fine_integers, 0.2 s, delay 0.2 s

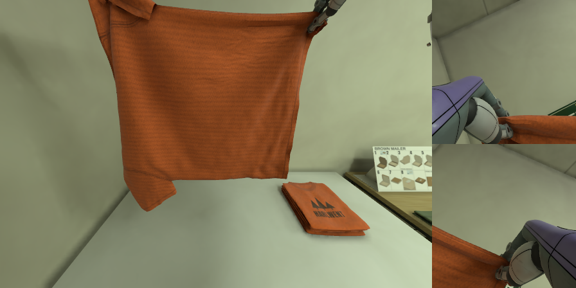R 556 -244 1604, 75 21 -63, 64 0 77, 0, tips 15 40 125, 21 49 125, 5 48 126, -12 47 122. L 559 263 1681, 75 -20 -63, -65 -1 -76, 0, tips 14 -37 125, 21 -49 125, 3 -48 126, -13 -47 121. Base. Head 0 23. Camera 104 0 1466, 92 0 -39, 0 -100 0
55603,-24374,160402,16587,18438,10088,0,1460,3987,12450,2140,4924,12533,474,4810,12576,-1230,4668,12190,55865,26349,168095,-16811,18286,-9900,0,1390,-3655,12459,2150,-4917,12531,326,-4824,12583,-1296,-4704,12116,0,0,0,-16,3984

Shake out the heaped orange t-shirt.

56224,-24378,161197,16776,18483,9716,0,2080,8027,10163,1809,2425,11234,534,3441,11866,-1231,4666,12191,56409,26278,168666,-17230,17862,-9239,0,2090,-7818,10164,1779,-2531,11259,538,-3531,11809,-1297,-4701,12118,12,-1,0,-14,3990
